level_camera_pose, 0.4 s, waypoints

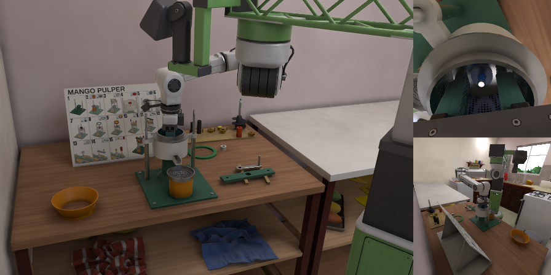R -104 568 1242, 0 100 0, -2 0 100, 37. Base. Camera 703, 2 40 92, 100 -4 0
R474642561500600500498500600037 B500500500

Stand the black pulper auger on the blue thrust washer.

R475628562500600500499500600037
